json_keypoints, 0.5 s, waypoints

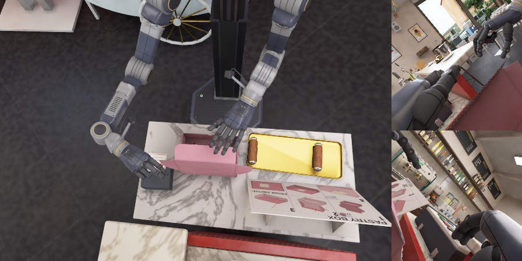R 638 -198 256, 40 58 -71, 31 64 70, 60, tips 15 9 124, 24 84 125, 6 84 125, -10 40 66, -21 40 59. L 491 27 272, 41 -21 -89, -78 42 -46, 28, tips 60 -102 75, 27 -142 99, 5 -147 108, -18 -139 104, -42 -117 90. Base. Camera 796 39 1195, -32 -12 -94, -10 99 -10
{"right": {"points": [589.2, -267.7, 341.1, 625.4, -223.4, 228.3, 650.0, -172.2, 284.6], "thumb": [15.2, 9.2, 124.4], "index": [23.8, 84.1, 125.4], "middle": [6.1, 84.4, 125.4], "ring": [-9.8, 40.3, 66.1], "little": [-20.9, 39.5, 59.2]}, "left": {"points": [442.0, 52.2, 378.4, 472.4, 36.5, 261.0, 509.7, 16.6, 282.9], "thumb": [60.0, -102.0, 74.6], "index": [26.8, -141.9, 98.6], "middle": [4.7, -147.3, 108.2], "ring": [-17.5, -138.6, 104.0], "little": [-42.5, -116.9, 90.4]}, "base": [0.0, 0.0, 0.000]}

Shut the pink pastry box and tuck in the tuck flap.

{"right": {"points": [589.1, -267.7, 341.2, 625.2, -223.6, 228.1, 650.0, -172.1, 284.9], "thumb": [15.1, 8.8, 124.4], "index": [23.8, 84.4, 125.4], "middle": [6.3, 83.7, 125.3], "ring": [-9.8, 40.3, 65.5], "little": [-20.7, 39.6, 59.1]}, "left": {"points": [472.6, 52.4, 343.5, 502.3, 37.2, 225.6, 541.1, 16.5, 248.5], "thumb": [55.6, -104.1, 73.8], "index": [26.9, -143.5, 96.8], "middle": [4.8, -153.6, 102.1], "ring": [-17.7, -144.5, 97.8], "little": [-40.2, -122.9, 85.6]}}
